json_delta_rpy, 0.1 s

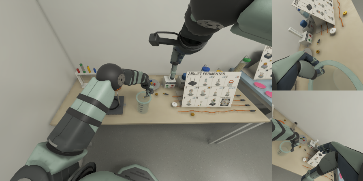R 457 -24 512, 0 0 -100, 100 0 0, 81, tips 13 -10 103, 18 89 104, 3 90 105, -11 90 102. L 627 69 140, -18 11 -98, -86 46 21, 0, tips 12 -32 104, 20 -42 105, 5 -43 104, -8 -34 55. Base. Camera 132 22 717, 65 19 -73, 28 -96 0

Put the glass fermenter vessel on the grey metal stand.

{"left": {"thumb": {"thumb_x": 1.1, "thumb_y": -2.6, "thumb_z": -4.3}, "index": {"index_x": -1.7, "index_y": 1.5, "index_z": -2.2}, "middle": {"middle_x": 0.0, "middle_y": 1.0, "middle_z": -1.1}, "ring": {"ring_x": 0.0, "ring_y": 0.0, "ring_z": -1.4}}}
